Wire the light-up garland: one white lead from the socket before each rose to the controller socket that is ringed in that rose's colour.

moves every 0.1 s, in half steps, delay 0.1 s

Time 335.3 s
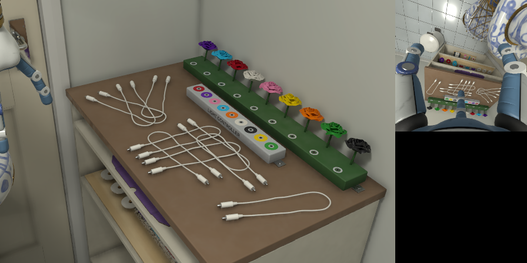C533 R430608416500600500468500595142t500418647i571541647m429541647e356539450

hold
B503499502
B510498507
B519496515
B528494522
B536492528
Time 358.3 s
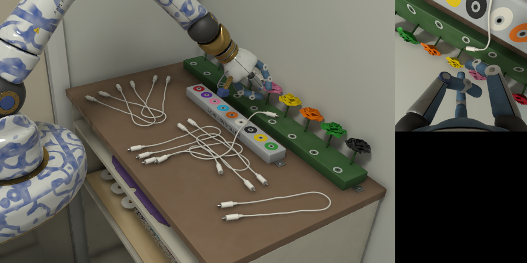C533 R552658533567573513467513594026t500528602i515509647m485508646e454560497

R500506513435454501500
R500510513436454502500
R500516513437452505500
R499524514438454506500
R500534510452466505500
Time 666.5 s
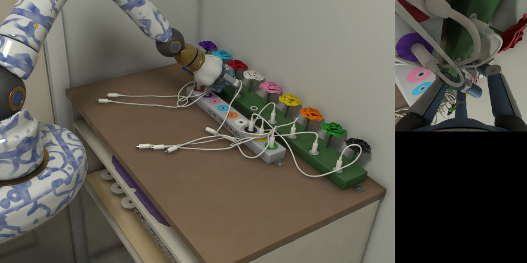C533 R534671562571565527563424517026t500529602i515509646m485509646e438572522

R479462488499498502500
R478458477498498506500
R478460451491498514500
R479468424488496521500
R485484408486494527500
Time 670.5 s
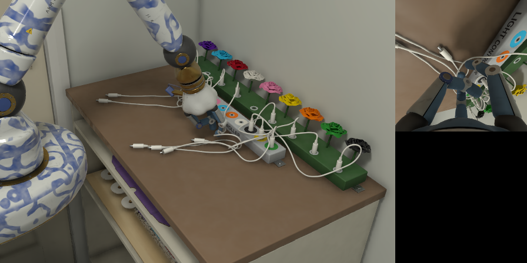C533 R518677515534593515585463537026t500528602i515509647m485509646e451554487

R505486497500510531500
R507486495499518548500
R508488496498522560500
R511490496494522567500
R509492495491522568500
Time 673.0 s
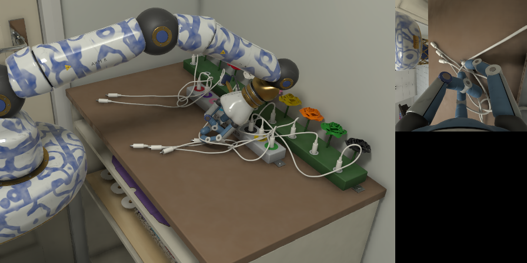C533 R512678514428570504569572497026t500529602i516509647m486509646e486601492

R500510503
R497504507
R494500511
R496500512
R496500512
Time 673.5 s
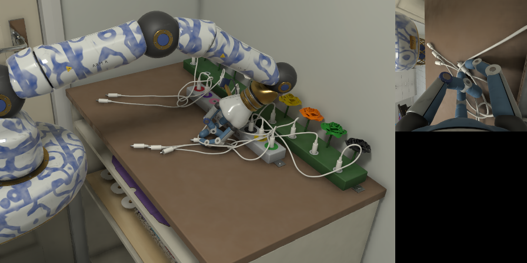C533 R512681515428570504569572497026t500529602i516508647m486509646e486603492

R497500510m499500501
R497504507m499500501
R499508504m498500502
R500510500m499501501
R500510500m499503501
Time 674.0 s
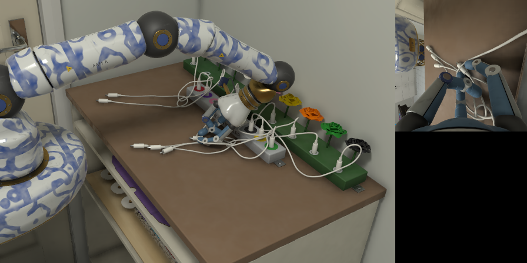C533 R511681517428570504569572497025t500528602i515508646m485508647e485604493

Rm499507501
R497508500i501502501m499511502
Ri501504501m499514502
Ri502506502m499518503
Ri501504501m511506501
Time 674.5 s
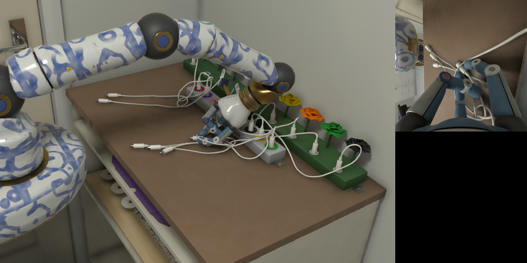C533 R512682517428570504570572497024t500529602i515507646m485505645e486605493

Ri491496500m521497490
Ri481491489m523497487
Rm521494486
Ri482495489m520495486
Rm521496486
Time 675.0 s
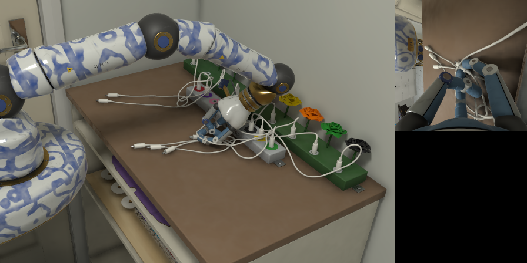C533 R511683517428570504569572497017t500528602i514502645m493503643e486605493

Rt500500499
hold
Rm520497487
hold
hold
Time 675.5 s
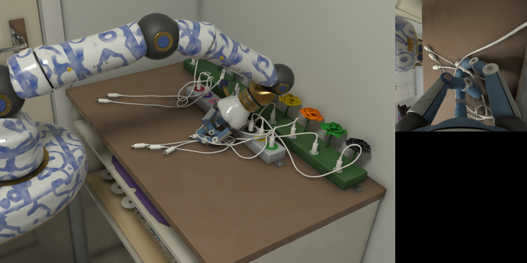C533 R511683517428570504569572497017t500528601i515501645m494502642e486605493

R502472501500500497500
R504444501503500490500
R509418502510498469500
R513408503516498449500
R515416504519498435500
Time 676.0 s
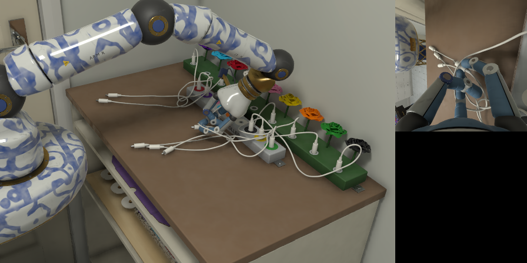C533 R513673518436576506576565499017t500528601i515501645m494502642e482592493

R515438504519496428500
R517458504518496427500
R519472505518496424500
R521480506518496424500
R522486508515496425500
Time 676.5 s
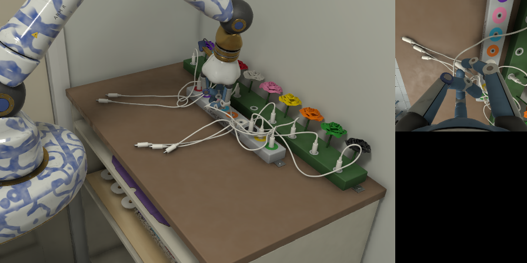C533 R519659519492598519599506508017t500528601i515501645m494502642e456557486

R527496511513496423500
R530506514512496425500
R538520513510498431500
R546532517508500437500e573530454
R545536524508500452500
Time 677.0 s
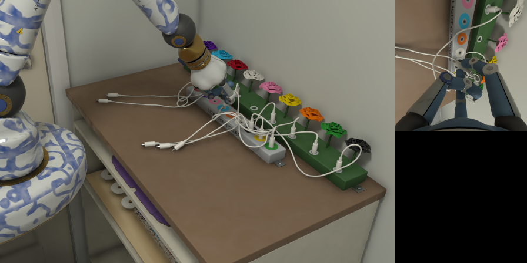C533 R528659522552580529582443509017t500528601i515500645m494502642e447549476

R536538529507498472500
R523532519504500488500
R512520507
R503506503
hold
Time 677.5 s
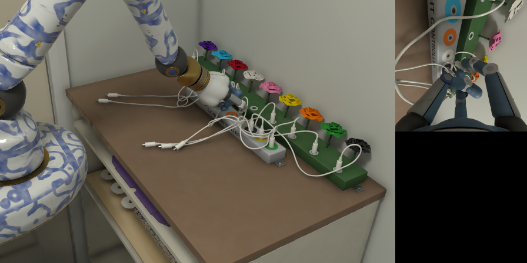C533 R536666526570564532566425507017t500528601i515500645m494502642e461557475

hold
hold
hold
hold
hold
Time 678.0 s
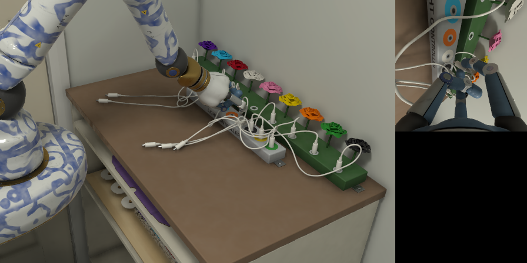C533 R536666527570564532566425507017t500528601i515500645m494502642e461557475

R500506500505506491500
R500514500507512485500
R499518502507512485500
R499520502505508491500
R500518500502504494500
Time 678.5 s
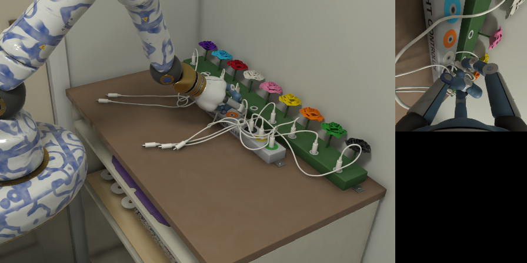C533 R536668527576558530560420500017t500528601i515500645m494502642e464561477

R500516500
R500512500
R498510499
R498510499
R497512500
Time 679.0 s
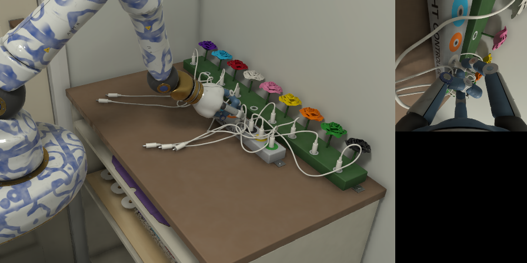C533 R536672526578555529558419499017t500528601i515500645m495502642e468564478

hold
hold
hold
Ri503502500m488507502
Ri504502500m490506500
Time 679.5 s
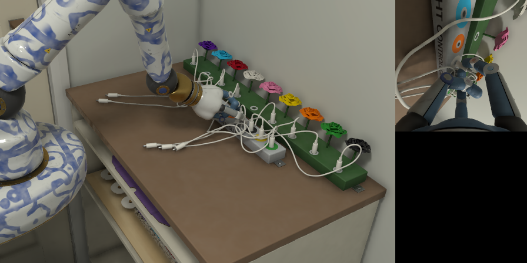C533 R536673526578555529558419498018t500528601i516501645m495504642e468565479

Rt500500501i505503500m490505499
Ri502502501m489506502
R500500500i498503501m496502504
Ri496503501m500499504
Ri496503500m502498503
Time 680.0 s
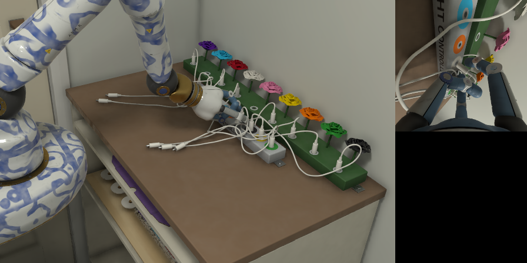C533 R536674527578555529558419499030t500529602i519506646m482511644e469565479

Ri497502500
Rm501499501
hold
hold
R497488500
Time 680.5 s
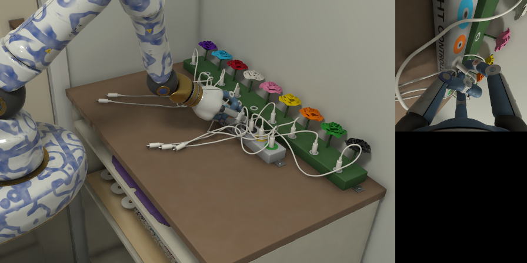C533 R536674527578555529558419499026t500528602i515508646m485509646e469565479

R496476502
R495474503
R497480503
hold
R500496500
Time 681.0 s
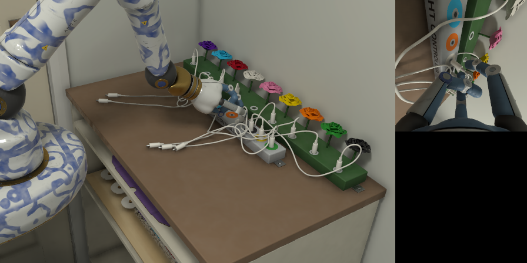C533 R535669527578555529558419499026t500529602i515508646m485509646e465562478

hold
hold
R498500496
R497500495
R498498496
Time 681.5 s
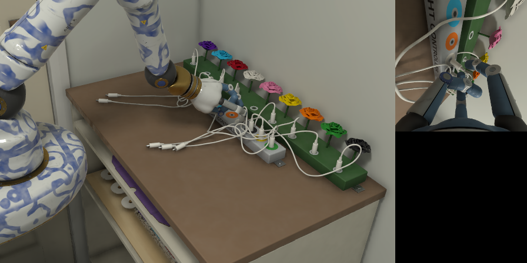C533 R535669527578555529558419499026t500529602i515508646m485509646e465561478

hold
hold
hold
Ri490495499m510494499
Ri481490488m519489488
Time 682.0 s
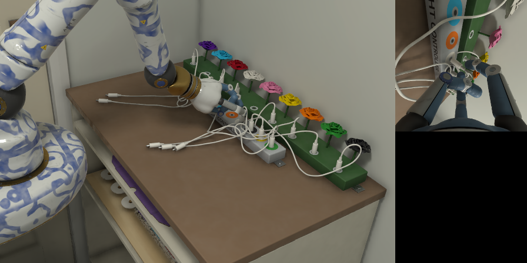C533 R535668526578555529558419499025t500528602i515508646m485508646e465561478

Ri481489488m519489488
Ri482490486m518490486
Ri481493486m519493486
Ri480495486m520495486
hold
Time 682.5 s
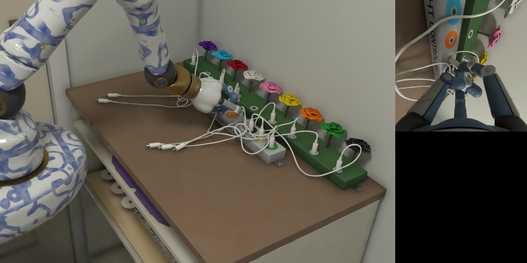C533 R535668526578555529558418498012t500528602i507500642m493500642e465561478

Rt500500499
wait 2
R500504503
R502506504
R502510504
R500512503
R500514503
R500516503
